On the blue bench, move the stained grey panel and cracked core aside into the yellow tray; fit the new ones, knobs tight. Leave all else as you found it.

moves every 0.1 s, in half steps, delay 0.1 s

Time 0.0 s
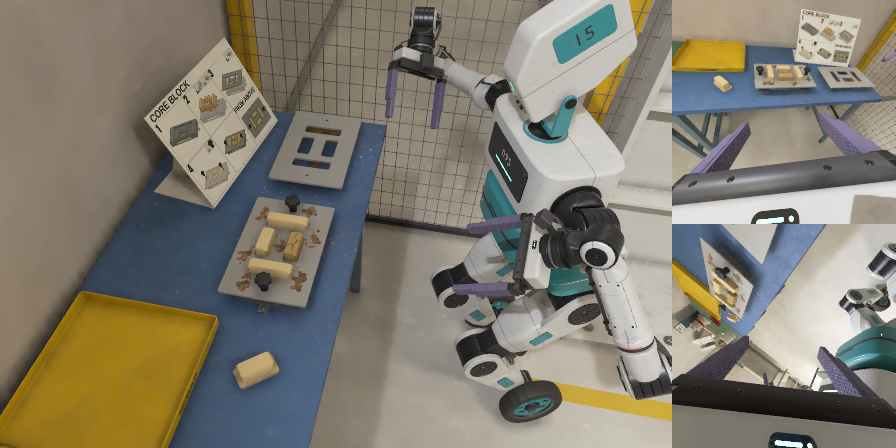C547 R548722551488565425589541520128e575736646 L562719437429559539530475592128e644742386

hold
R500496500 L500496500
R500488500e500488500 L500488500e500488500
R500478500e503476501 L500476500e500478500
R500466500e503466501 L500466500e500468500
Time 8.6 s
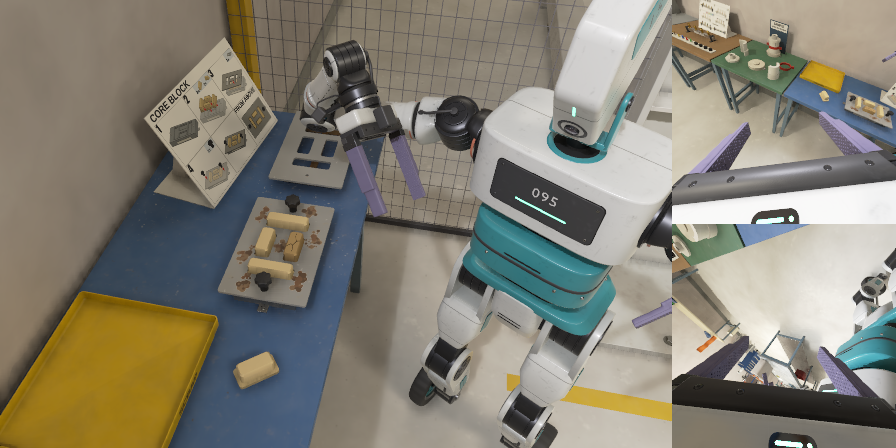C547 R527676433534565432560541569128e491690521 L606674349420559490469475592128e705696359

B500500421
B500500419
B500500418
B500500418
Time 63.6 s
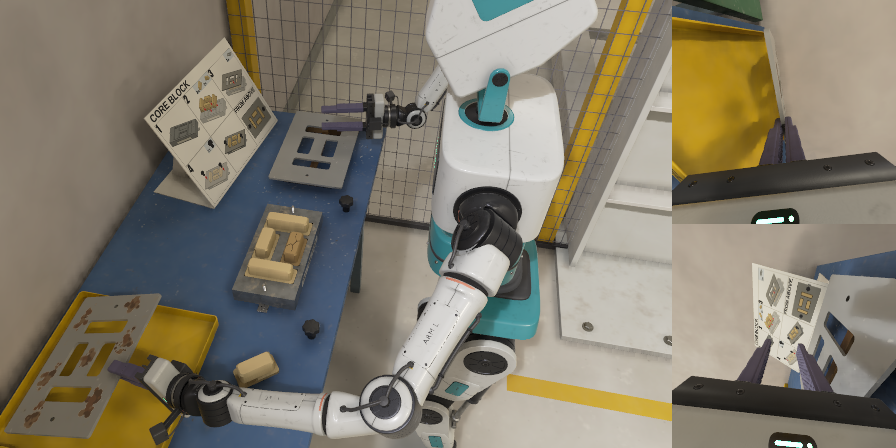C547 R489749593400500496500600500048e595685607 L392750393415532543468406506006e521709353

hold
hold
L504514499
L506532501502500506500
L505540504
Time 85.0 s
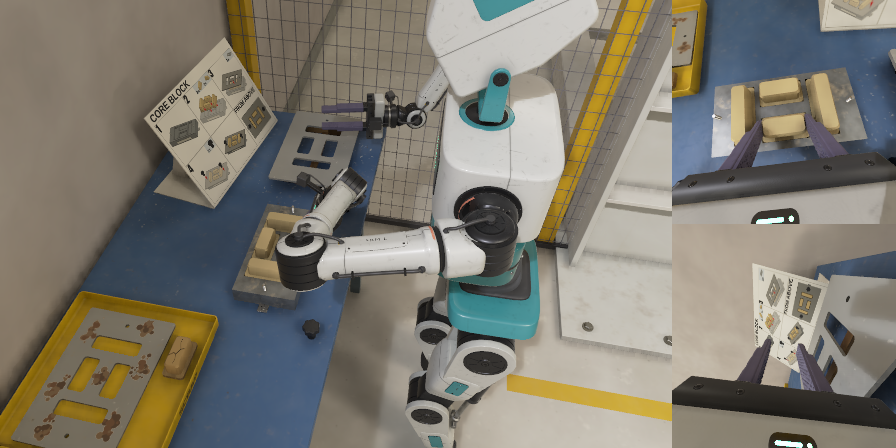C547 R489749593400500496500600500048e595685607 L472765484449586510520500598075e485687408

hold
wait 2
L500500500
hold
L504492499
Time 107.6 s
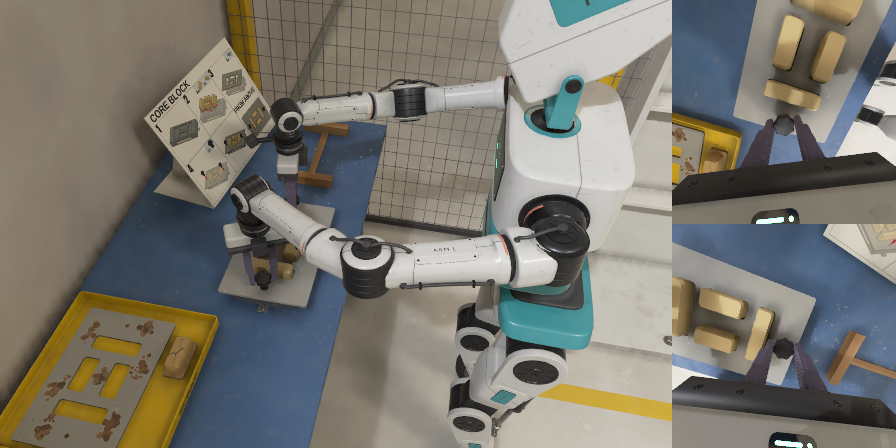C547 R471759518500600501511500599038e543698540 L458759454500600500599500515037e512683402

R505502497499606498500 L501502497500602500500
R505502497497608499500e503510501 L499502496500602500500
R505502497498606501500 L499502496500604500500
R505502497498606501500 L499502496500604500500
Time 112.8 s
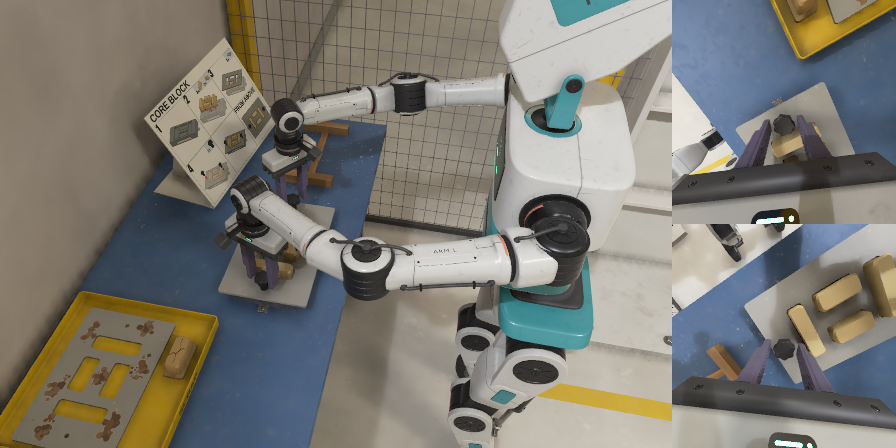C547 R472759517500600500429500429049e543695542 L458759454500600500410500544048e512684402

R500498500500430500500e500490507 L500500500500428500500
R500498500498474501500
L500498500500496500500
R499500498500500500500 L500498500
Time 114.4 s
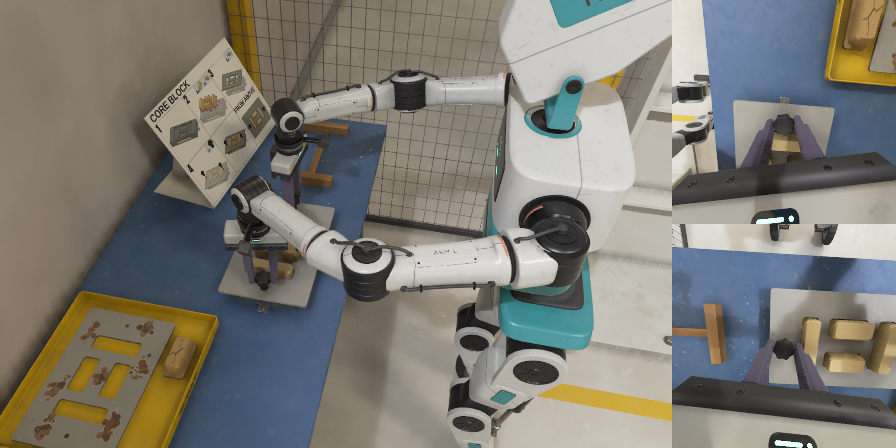C547 R472759517500600500463500407038e542693543 L458758454500600500400500505037e512685402

R500500500500606500500 L500502500500608500500
R500500500500608500500 L500502500500608500500
R500500500500610500500 L500502500500608500500
R503500501500610500500 L500502500498610501500
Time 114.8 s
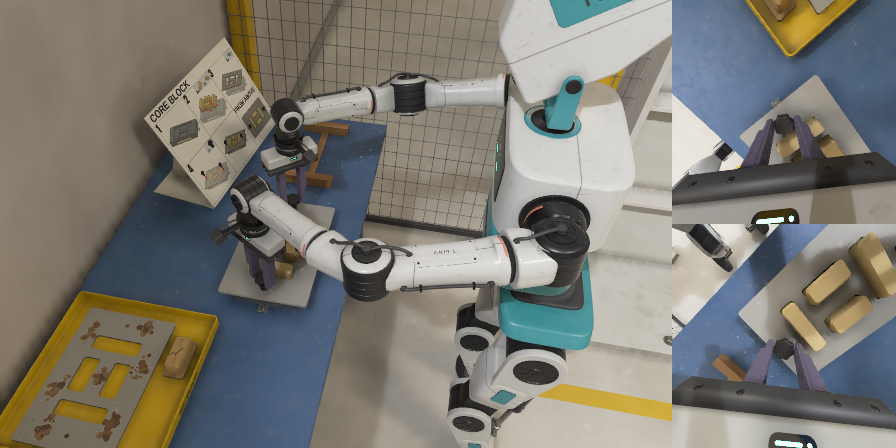C547 R472759517500600500408500461038e542695542 L458758454500600500434500575037e512685402

R503500501500608500500e501502502 L502502499498610501500
R503500501500608500500 L501502497500608500500
R503500501500608500500 L501502497500608500500
R504500499500608500500 L501502497498608501500
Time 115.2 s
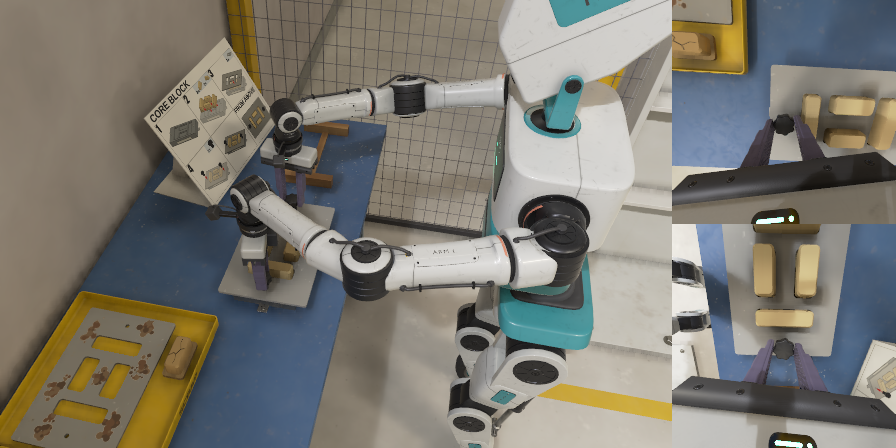C547 R471759517500600500409500542038e542696541 L458758454500600500511500599037e512684402

R506500501500608500500 L501502497500608500500
R506500501500608500500 L501502497500608500500
R506500498500608500500 L501502497498608501500
R506500498499608498500e499504498 L501502497500608500500
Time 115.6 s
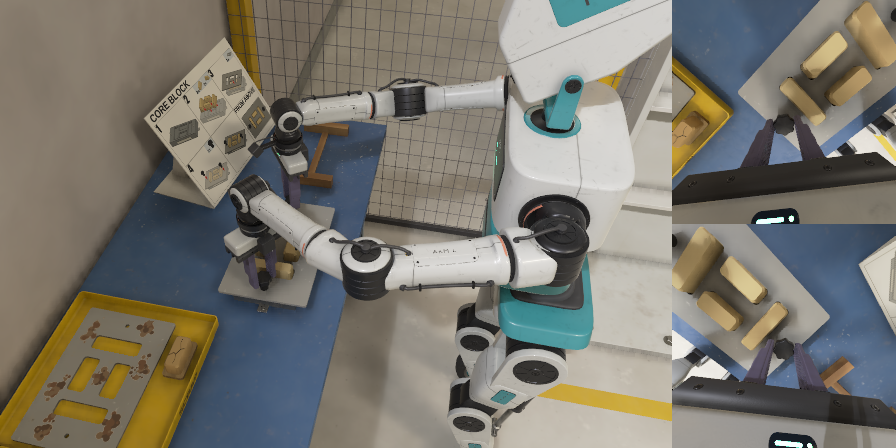C547 R471759517499600500469500595038e543698541 L458758454500600500581500559037e512684402

R506500498499608498500 L501502497500610500500
R508500497499608498500 L501502497501610502500
R507500496499608498500 L499502496500608500500
R507500496499608498500 L498502497500608500500
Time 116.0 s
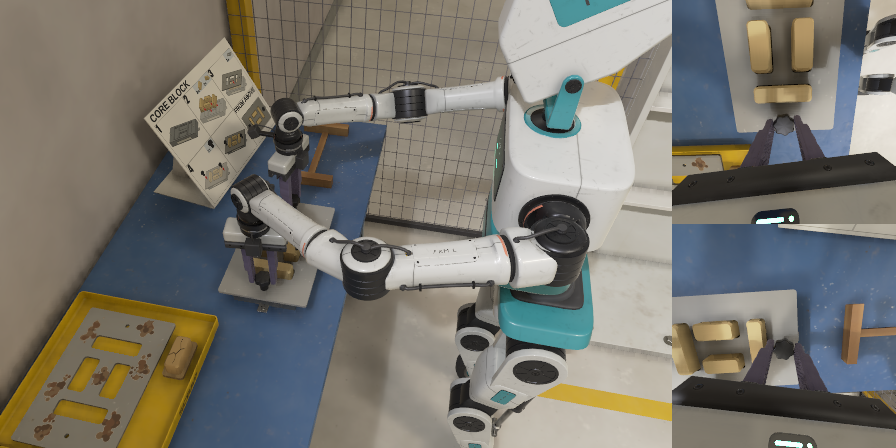C547 R471759518499600500540500592038e543699540 L458759454500600500600500490037e512684402

R507500496499608498500 L498502497501608502500
R506500494497608499500 L498502497501608502500
R506500494497608499500e501508497 L498502497501608502500
R504500495497608499500e502506499 L498502497501608502500
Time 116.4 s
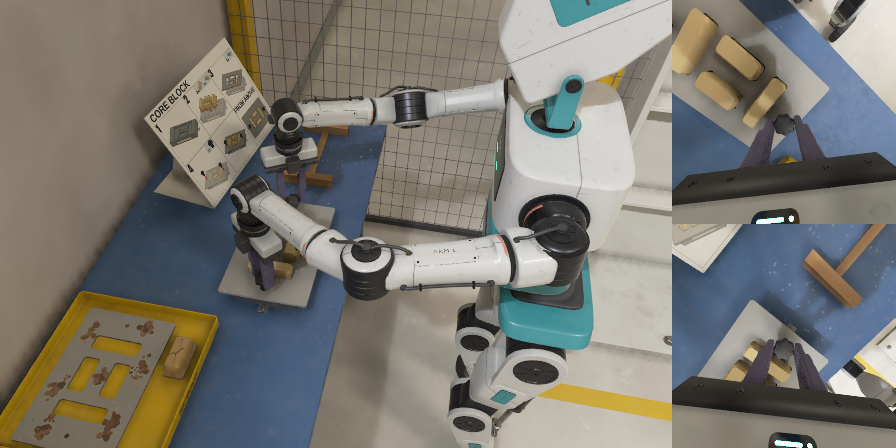C547 R471759518500600501598500522038e543702538 L458759454500600500552500414037e512684402

R503500493497608499500 L498502497501608502500
R503500493498608501500 L499502498501608502500
R501500494498604501500 L497502499501606502500
R501500494498570501500 L497502499500572500500
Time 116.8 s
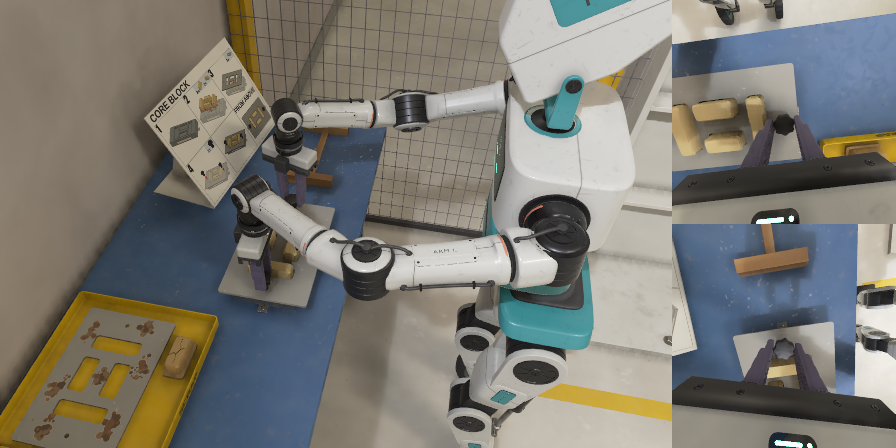C547 R472759518500600501582500443038e543703536 L458759454500600500472500404037e512684402

R501500494498528501500 L497502499501528502500
hold
hold
R500500500500500500500 L500500500500500500500
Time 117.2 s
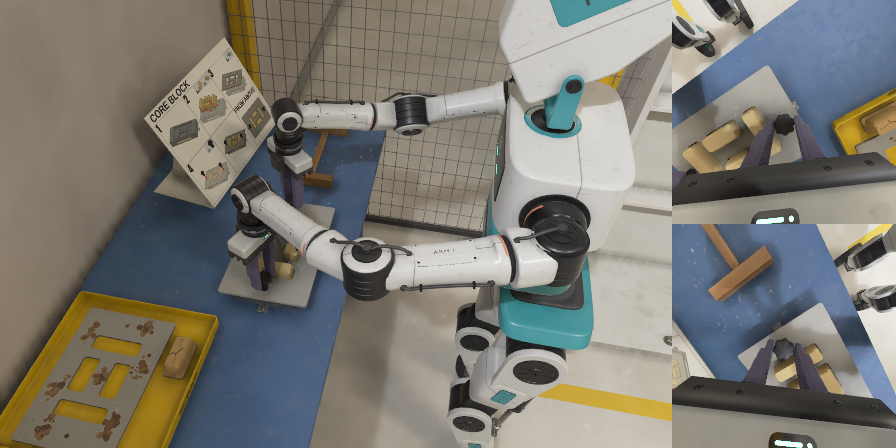C547 R472759518500600501559500419038e544704535 L458759454500600500442500418037e512684402

hold
hold
hold
R500500500500500500511 L500500500500500500511
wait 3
R500500500500498500500
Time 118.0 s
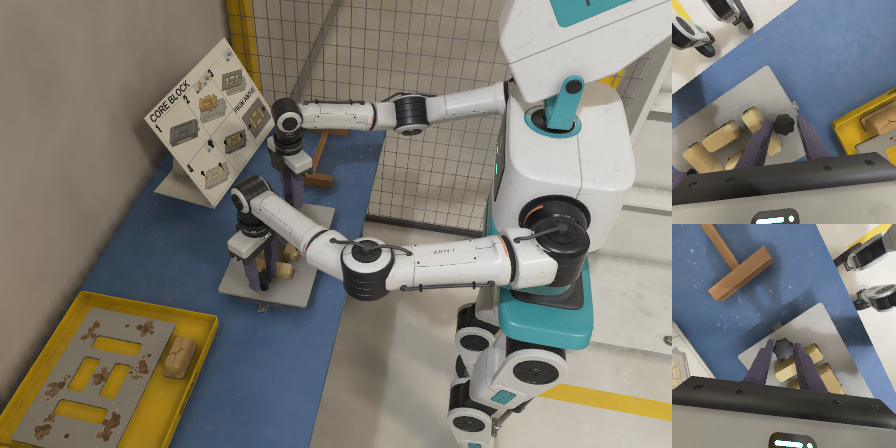C547 R472759518500600500559500419046e544704535 L458759454500600500442500418048e512684402

R499500498500468500500 L500500500500470500500
R501500497498426501500 L497500499500424500500
R501500497498400501500 L497500499500398500500
R502502499500392500500 L500500500500392500500
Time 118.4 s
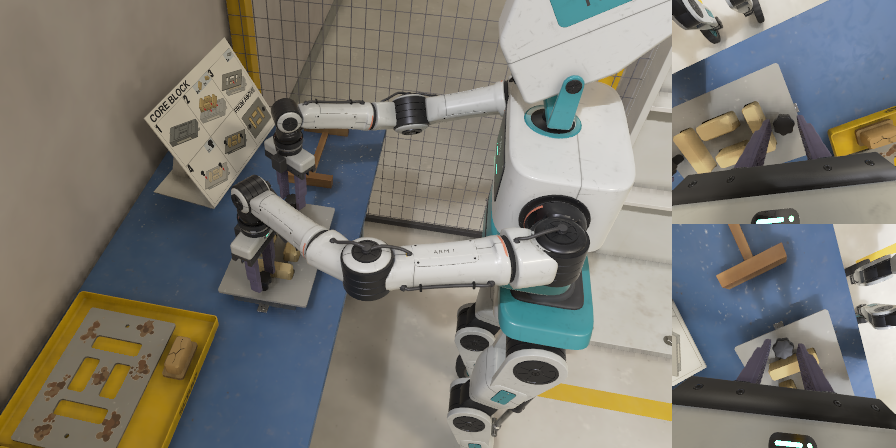C547 R472759518500600500573500431049e544704536 L458759454500600500457500410048e512684402

R500500500500392500500 L500502500501392502500
R500500500500392500500 L500502500501392502500
R500500500500392500500 L500500500502392499500
R500500500500392500500e496484512 L500500500502392499500
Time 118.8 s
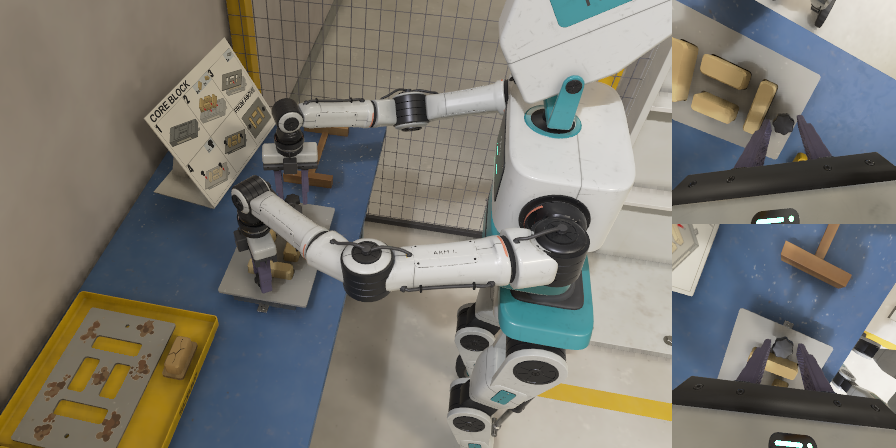C547 R472759517500600500599500516049e544703538 L458759454499600500546500411048e512685402

R500498500500392500500 L500500500500392500500
R500500500500392500500 L500500500500392500500
R499500498500392500500 L501500502500392500500
R500500500500392500500 L500500500500392500500
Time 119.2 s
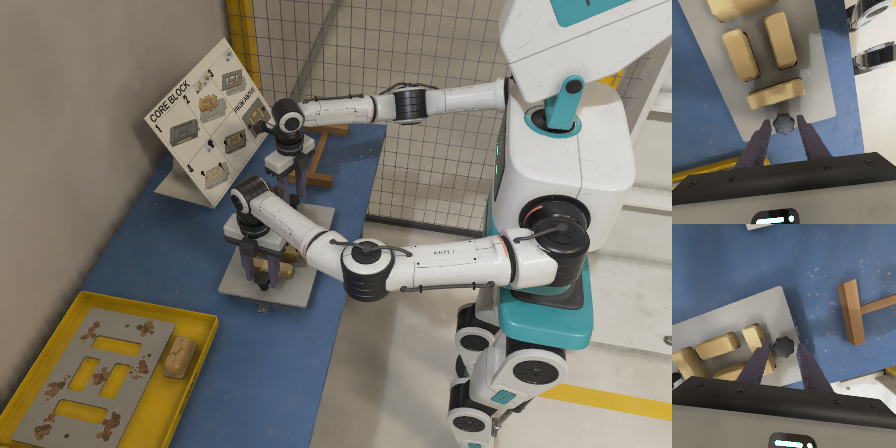C547 R472759517500600500555500584049e543700540 L458759454500600500597500474048e512685402

R501500502500392500500 L500500500500392500500
R501500502500392500500 L500500500500392500500
R499500498500392500500 L500500500500392500500
R499500498500392500500 L500500500500392500500
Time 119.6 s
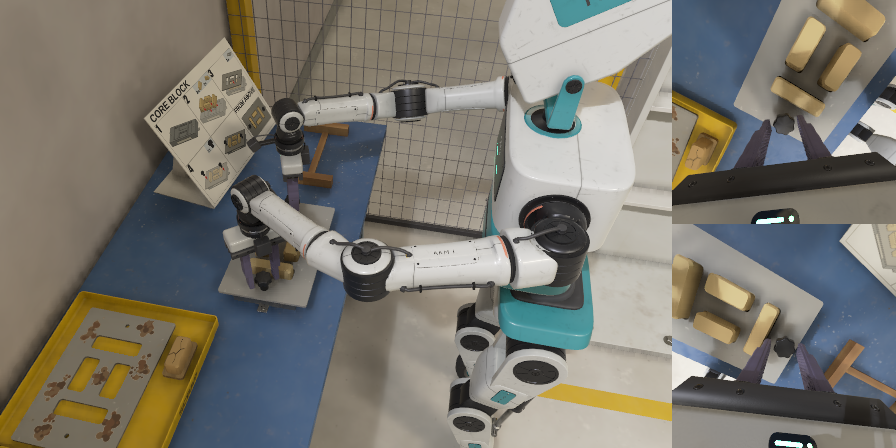C547 R472759517500600500476500597049e543699541 L458759454500600500584500554048e512685402

R500498500500392500500 L500500500500392500500
R501500502501392502500 L500500500500390500500
R500500500501390502500e497490507 L500500500500390500500
R500500500500390500500 L499500498500392500500
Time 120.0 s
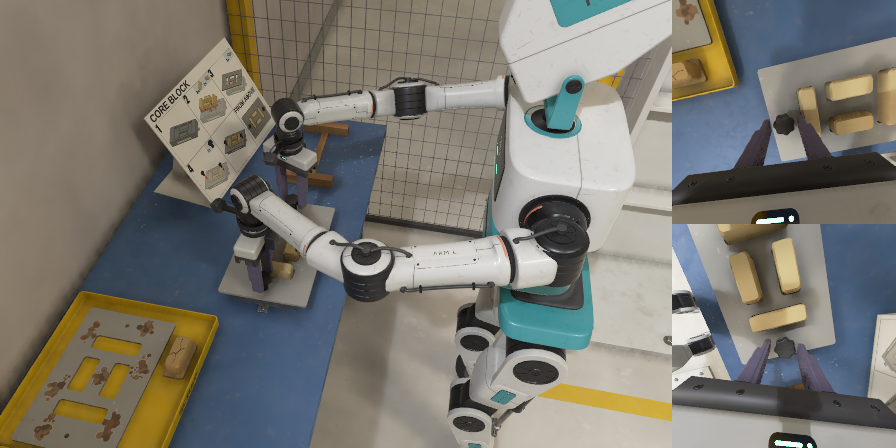C547 R472759517500600500412500548049e543698542 L458759454500600500517500599048e512686402

R498500501500392500500 L499500498500392500500
R500500500500392500500 L500500500500392500500
R500500500500392500500 L501500502500392500500
R500500500500392500500 L500500500500392500500
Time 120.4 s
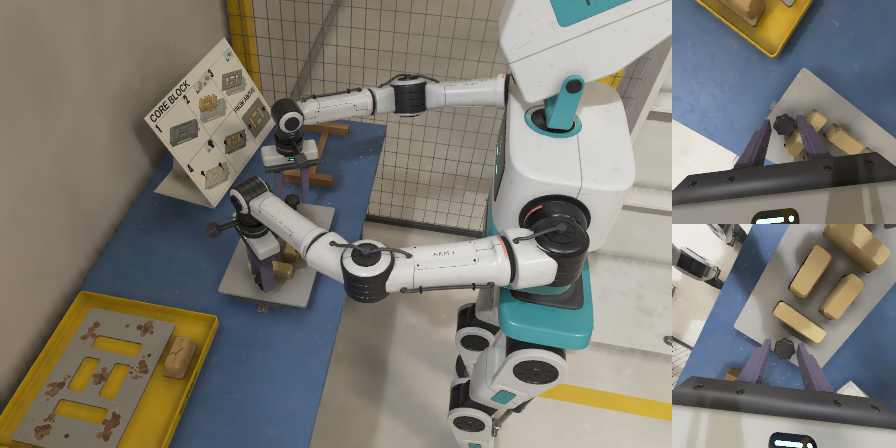C547 R472759517500600500406500467049e543696542 L458759454500600500439500579048e512686402

R500500500500392500500 L500500500500392500500
R500500500500392500500e499488506 L500500500500392500500
R498500501500422500500 L502500499500420500500
R498500501500466500500 L502500499500466500500
